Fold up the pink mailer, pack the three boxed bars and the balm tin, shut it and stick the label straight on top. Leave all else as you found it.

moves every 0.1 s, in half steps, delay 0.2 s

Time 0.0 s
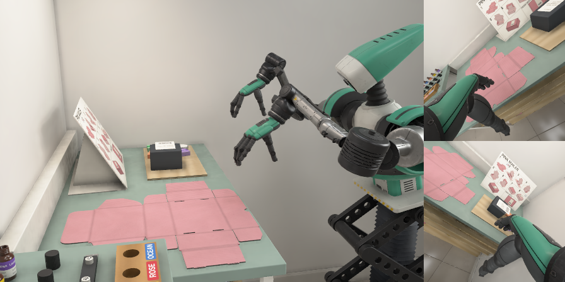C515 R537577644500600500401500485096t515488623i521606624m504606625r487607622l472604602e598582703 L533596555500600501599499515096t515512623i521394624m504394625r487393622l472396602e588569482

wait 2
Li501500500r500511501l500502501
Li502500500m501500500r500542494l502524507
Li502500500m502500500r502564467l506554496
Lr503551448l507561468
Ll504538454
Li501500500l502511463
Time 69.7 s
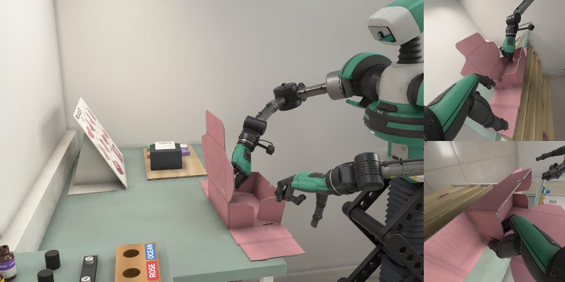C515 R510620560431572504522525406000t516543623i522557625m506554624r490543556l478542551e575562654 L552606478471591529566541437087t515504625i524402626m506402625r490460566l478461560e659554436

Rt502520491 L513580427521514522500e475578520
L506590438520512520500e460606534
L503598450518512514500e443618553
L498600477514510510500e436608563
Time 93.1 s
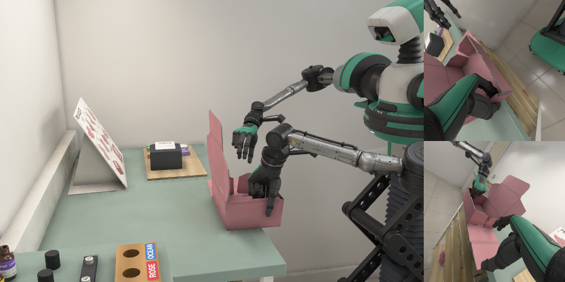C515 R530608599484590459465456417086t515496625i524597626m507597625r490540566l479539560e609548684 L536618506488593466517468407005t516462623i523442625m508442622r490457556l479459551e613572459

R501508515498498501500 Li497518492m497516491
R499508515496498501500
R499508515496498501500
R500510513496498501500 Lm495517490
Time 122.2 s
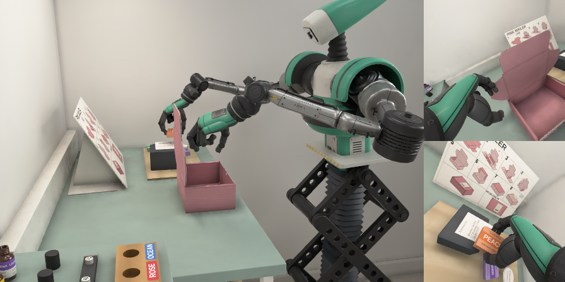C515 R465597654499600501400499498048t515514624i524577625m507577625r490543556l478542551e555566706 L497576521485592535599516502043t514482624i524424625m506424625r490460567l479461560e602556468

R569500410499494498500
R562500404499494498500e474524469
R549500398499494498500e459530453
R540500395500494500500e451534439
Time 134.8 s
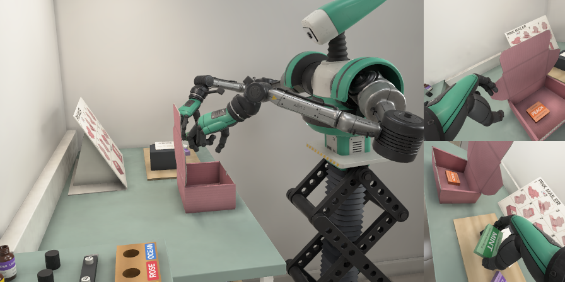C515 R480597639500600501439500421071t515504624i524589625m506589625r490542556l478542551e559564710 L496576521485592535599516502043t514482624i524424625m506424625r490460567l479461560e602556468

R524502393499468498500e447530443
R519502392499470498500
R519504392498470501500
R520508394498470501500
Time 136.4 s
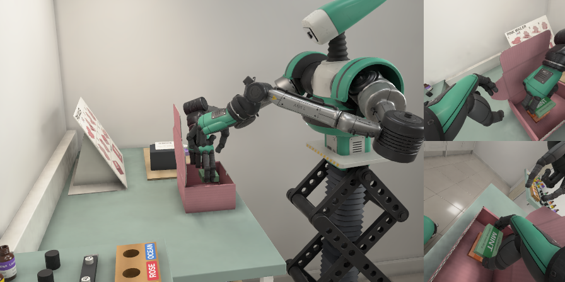C515 R496610556500600500518500402071t515504624i524589625m506589625r490542556l478542551e530579650 L496576521485592535599516502043t514482624i524424625m506424625r490460567l479461560e602556468

R499514503t500503500i500499500m500498500
Rt500499500i500501500m500501500
Rt500499500i500501500m500501500
Rt500498500i500502500m500502500
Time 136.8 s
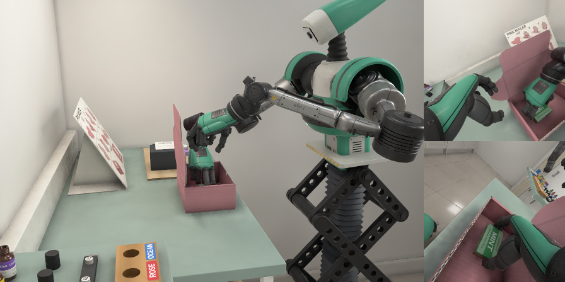C515 R496620556500600500518500402072t515503624i524590625m506590625r490542556l478542551e532583650 L496576521485592535599516502043t514482624i524424625m506424625r490460567l479461560e602556468

Rt500498500i500503500m500503500
Rt500495500i500506500m500506500r500499501l500499501
Rt500494500i500507500m500507500r500497503l500499504
Rm500505500r500499506l500499503
Ri500502500r500499505l501499505
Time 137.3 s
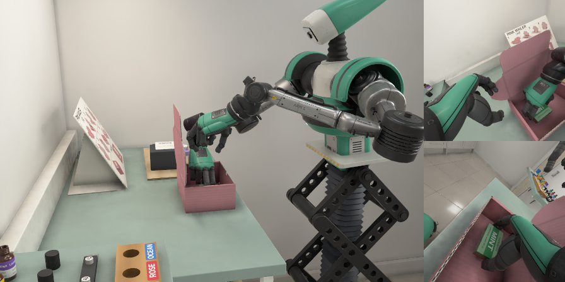C515 R496621556500600500518500402085t515497624i524596625m506596625r490541557l478541553e532583650 L496576521485592535599516502043t514482624i524424625m506424625r490460567l479461560e602556468

R500492500l501499504
R500452500r500500502l501499504e486480503
R501414502r500500502e479466508
R498410522500510500500r500500502
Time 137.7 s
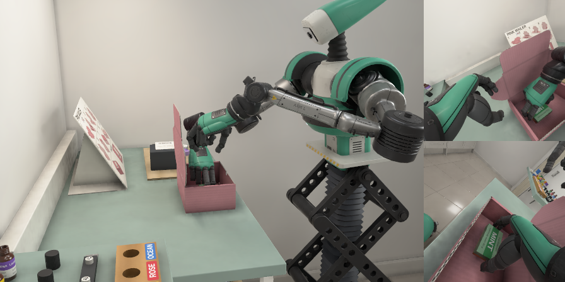C515 R496617556500600500518500402089t515495624i524599625m506598625r490540562l479539558e531581650 L496576521485592535599516502043t514482624i524424625m506424625r490460567l479461560e602556468

R496432546500520500500r500500502l500500501
R492460580500526500500r500500502
R491478602500526500500
R488486611500528500500
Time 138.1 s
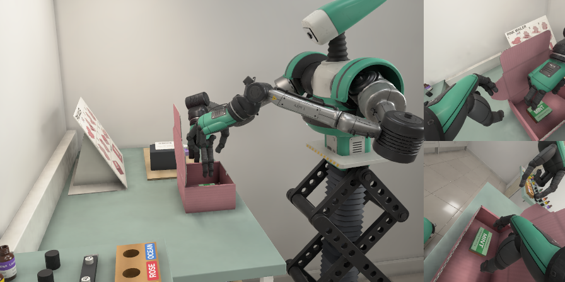C515 R495603562499600499509500400089t515495624i524599625m506598625r490540565l479539559e529577655 L496576521485592535599516502043t514482624i524424625m506424625r490460567l479461560e602556468

R487486612500530500500t500499500i500501500m500502500
R484486611501532497500
R484486611501532497500t500499500i500502500
R481488610502532499500t500499500m500501500
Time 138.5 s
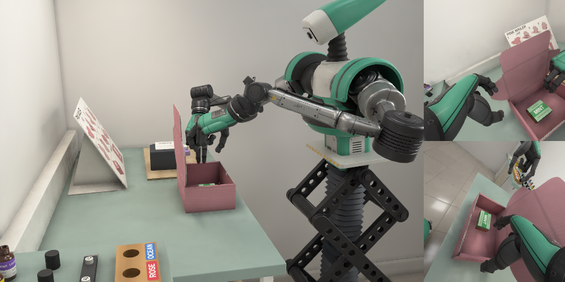C515 R493600586499600499487499401090t515494624i524599625m506599625r490540566l479539560e535578675 L496576521485592535599516502043t514482624i524424625m506424625r490460567l479461560e602556468

R481490610502532499500t500498500i500502500m500502500
R480492610502532499500
R480494610500532500500e553462574
R480496610500532500500
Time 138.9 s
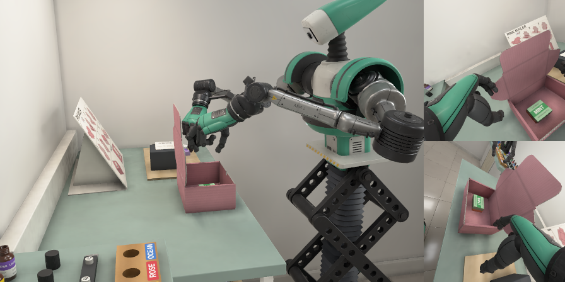C515 R489597609499600500464499407094t515492624i524602625m507601625r490540566l479539560e544575693 L496576521485592535599516502043t514482624i524424625m506424625r490460567l479461560e602556468

R475498610500532500500
R471500609502532499500
R468500608502532499500
R465500605500534500500
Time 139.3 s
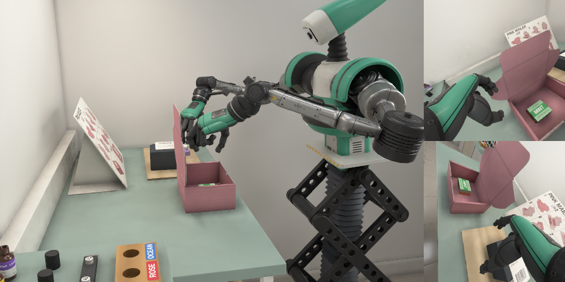C515 R483597632499600499443499418095t515492624i524602625m507602625r490540566l479539560e556566707 L496576521485592535599516502043t514482624i524424625m506424625r490460567l479461560e602556468

R462498604500534500500
R458498605500532500500
R456498604500532500500
R458500597502530499500
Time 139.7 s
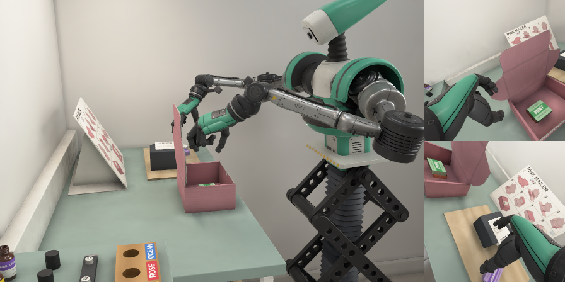C515 R475597657500600499423499436095t515492624i524602625m507602625r490540566l479539560e565557715 L496576521485592535599516502043t514482624i524424625m506424625r490460567l479461560e602556468

R461500585502528499500
R472500557501518502500
R487500528501508502500
R497500510
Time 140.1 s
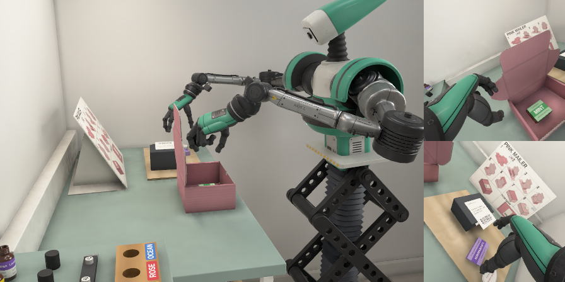C515 R467597674500600500413500451095t515492624i524602625m507602625r490540566l479539560e566555716 L496576521485592535599516502043t514482624i524424625m506424625r490460567l479461560e602556468

hold
hold
hold
R502530499
R502562499
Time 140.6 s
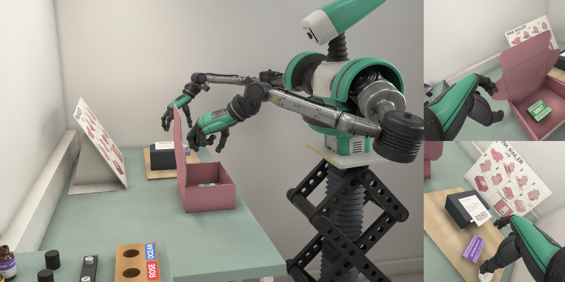C515 R466597676499600500412499452095t515492624i524602625m507602625r490540566l479539560e566555716 L496576521485592535599516502043t514482624i524424625m506424625r490460567l479461560e602556468

R502578499
R500576500500502500500
R500576500
R500572500
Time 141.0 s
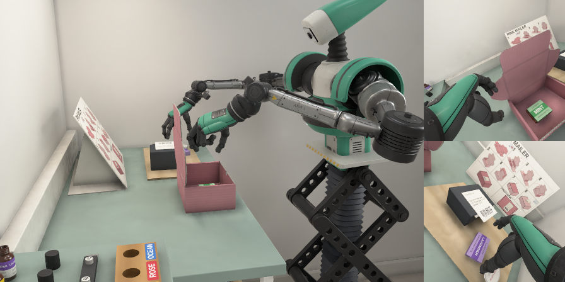C515 R467609676500600500412500453095t515492624i524602625m507602625r490540566l479539560e567558715 L496576521485592535599516502043t514482624i524424625m506424625r490460567l479461560e602556468

R500556500
R502536499
R500516500
hold
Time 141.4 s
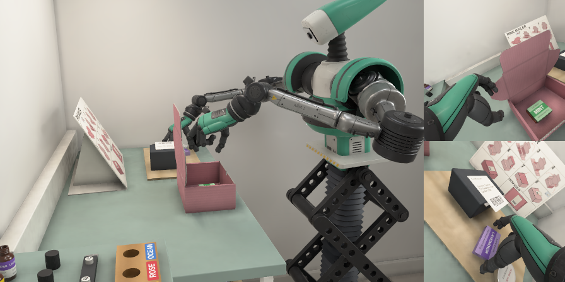C515 R467623676500600500412500453095t515492624i524602625m507602625r490540566l479539560e567563714 L496576521485592535599516502043t514482624i524424625m506424625r490460567l479461560e602556468

hold
Rt500504500i500496500m500497500
Rt500506500i500494500m500495500
Rt500506500i500495500m500495500
Rt500506500i500495500m500495500
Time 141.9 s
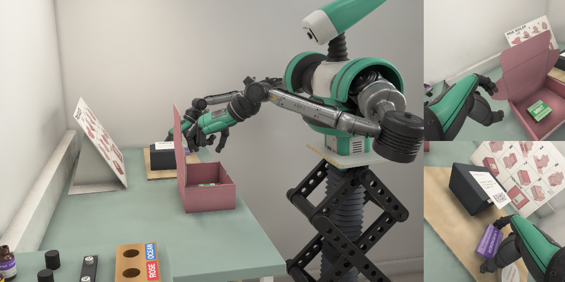C515 R467624676500600500412500453091t515494624i524599625m507600625r490540566l479539560e567563714 L496576521485592535599516502043t514482624i524424625m506424625r490460567l479461560e602556468

Rt500506500i500494500m500495500
Rt500506500i500494500m500495500
Rt500506500i500494500m500495500
Rt500502500i500499500m500495500
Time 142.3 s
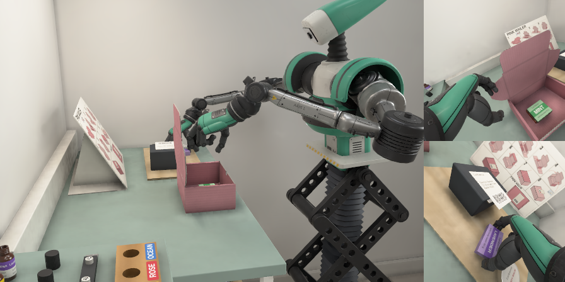C515 R467624676500600500412500453076t515502624i524592625m506594625r490540566l479539560e567563714 L496576521485592535599516502043t514482624i524424625m506424625r490460567l479461560e602556468

Rt500501500m500495500
Rt500504500i499497500m500499500
Rt500510501i499495501m500498500r500500499l500500499
Rt501515501i499493501m500496500r500500497l501500497
R500494500t501514500
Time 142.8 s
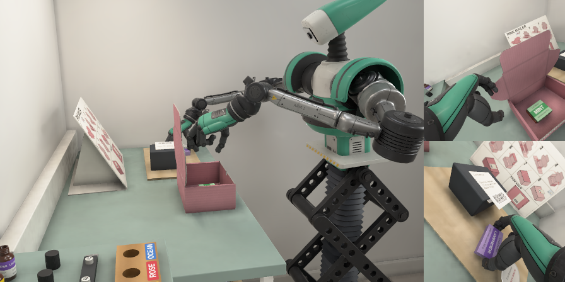C515 R467624676500600500412500453072t515503624i524590625m506590625r490540566l479539559e567563714 L496576521485592535599516502043t514482624i524424625m506424625r490460567l479461560e602556468

R502464499i500493500m500494500r500500497
R500432500i500492500r500500497l501500497
R500414500t500512500
R502414499r500500497
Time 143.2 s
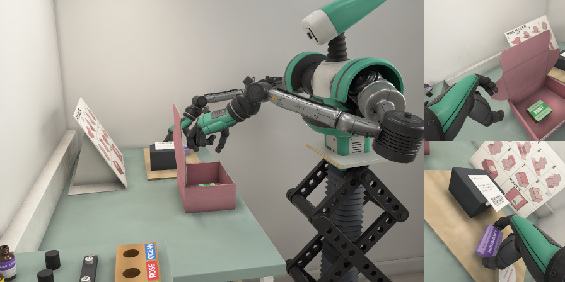C515 R467619676499600500412500453071t515505624i524590626m506591626r490540562l479539557e567562714 L496576521485592535599516502043t514482624i524424625m506424625r490460567l479461560e602556468

R502418499i499493500r500500497l500500498
R500430500
R500452500
R500474500t501513500r499501499l500501499
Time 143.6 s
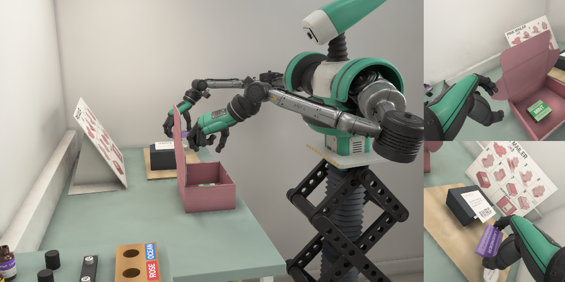C515 R467602676499600500412499453071t514504624i524590625m507590626r491540559l479539554e567556716 L496576521485592535599516502043t514482624i524424625m506424625r490460567l479461560e602556468

R500490500
R500496500
Rr500501499l500501499
hold
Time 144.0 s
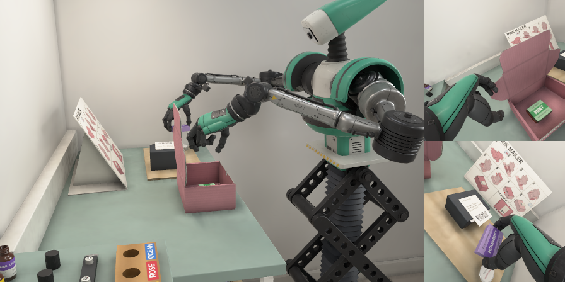C515 R467597676500600500412500453071t515504624i524590625m507590626r490540558l479540552e567555716 L496576521485592535599516502043t514482624i524424625m506424625r490460567l479461560e602556468

R504500492500498500500
R519500461500486500500r500501499l500501499e501492502
R536498425500476500500
R543496405500470500500
R543498398500468500500i500493500r499502499
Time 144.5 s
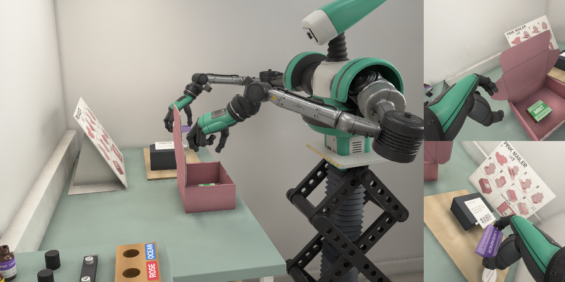C515 R469597671500600500415500448071t515504624i524590625m506590626r490541556l478542551e567555716 L496576521485592535599516502043t514482624i524424625m506424625r490460567l479461560e602556468

R539500400500468500500
R537500400499470498500
R537500400499470498500
R535498399500468500500
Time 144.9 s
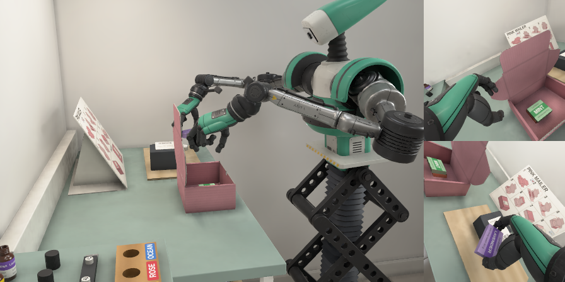C515 R478597650499600500429500430071t515504624i524590625m507590626r490543555l478542551e564558714 L496576521485592535599516502043t514482624i524424625m506424625r490460567l479461560e602556468

R530500397500468500500
R527500396498470501500
R525500397497470499500
R521502396499468498500
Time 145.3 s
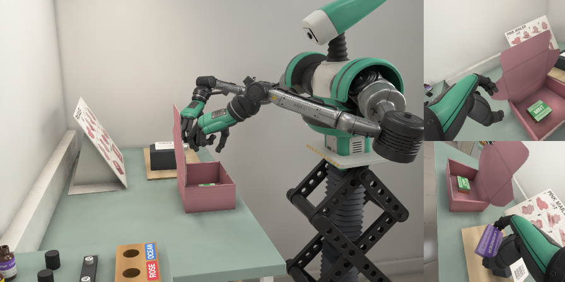C515 R485597628500600500447500415071t515504624i524590625m507590626r490543555l478542551e556566707 L496576521485592535599516502043t514482624i524424625m506424625r490460567l479461560e602556468

R518504395500468500500
R518506395498470501500
R519508397498470501500
R517510397500468500500
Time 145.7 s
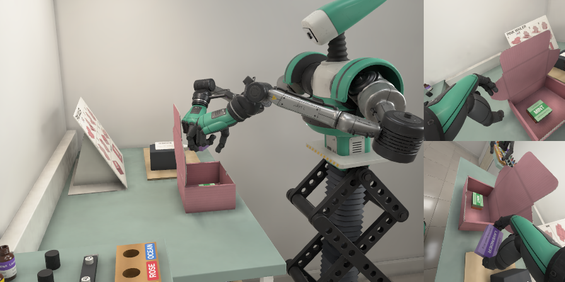C515 R489598606500600500468500405071t515504624i524590625m507590626r490543555l478542551e545574694 L496576521485592535599516502043t514482624i524424625m506424625r490460567l479461560e602556468

R516512396500468500500e460506421
R516514394498470501500
R514512394498472501500
R514512396498474501500
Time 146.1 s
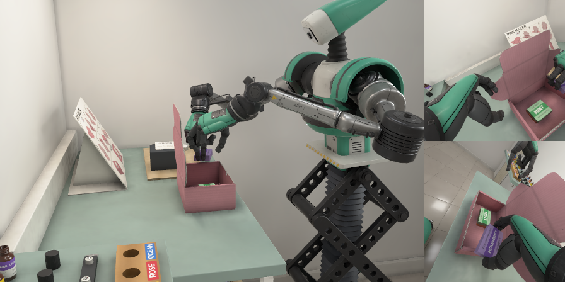C515 R493600584500600500490500400071t515504624i524590625m507590626r490543555l478542551e536577678 L496576521485592535599516502043t514482624i524424625m506424625r490460567l479461560e602556468

R512512397498474501500
R512520406500474500500
R506546438500480500500
R503568473499488503500
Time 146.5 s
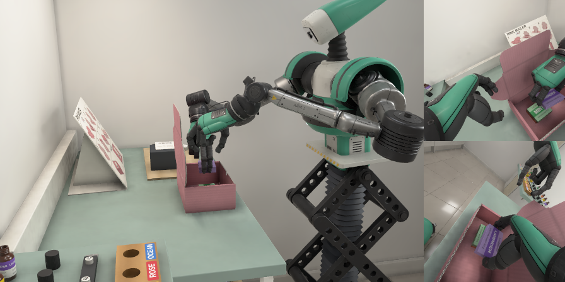C515 R496603562500600500510500401071t515504624i524590625m507590626r490543555l478542551e530577659 L496576521485592535599516502043t514482624i524424625m506424625r490460567l479461560e602556468

R501562497
R501534502498498501500t501510500i500495500m499496499
R499512503t500503500i500498500m500499500
R500504500t500499500i500501500m500501500
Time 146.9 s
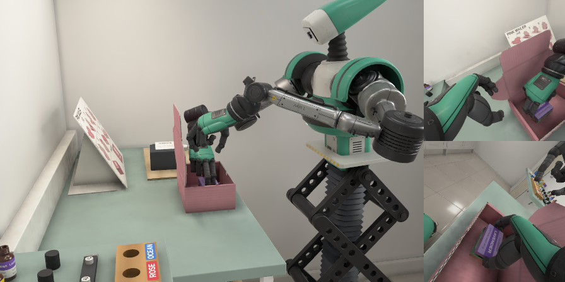C515 R496615556500600500518500402071t515504624i524590625m507590626r490543555l478542551e531580650 L496576521485592535599516502043t514482624i524424625m506424625r490460567l479461560e602556468

Rt500499500i500501500m500501500
Rt500498500i500502500m500502500
Rt500498500i500503500m500503500
Rt500494500i500506500m500506500r500499501l500499501
Rt500494500i500506500m500506500r500499502
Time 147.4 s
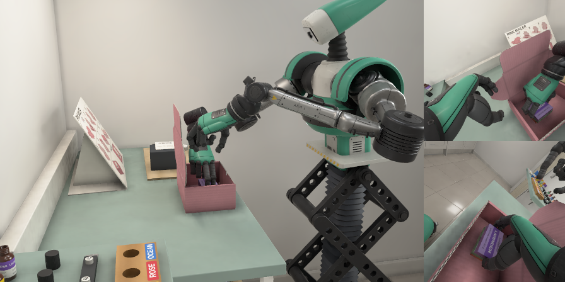C515 R496616556500600500519500402075t515502624i524592625m506592625r490543555l478542551e531581650 L496576521485592535599516502043t514482624i524424625m506424625r490460567l479461560e602556468

Rr500498506l501498505
Rr500499504l501499503
R500492500r500498507l501499506
R500456500r500499505
